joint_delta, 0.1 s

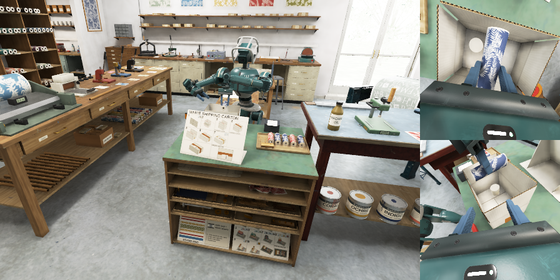R joints 64 45 -47 87 -61 77 -55, 513 -128 239, 0 87 -50, 100 0 -1, 70. L joints 98 18 -83 86 -96 99 86, 516 55 223, 22 8 -97, 33 -94 0, 40. Torso joints 374. Base. Camera 2136 871 786, -78 -45 -44, -51 86 1

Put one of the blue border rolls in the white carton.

L454507472515460455511490 B500500500
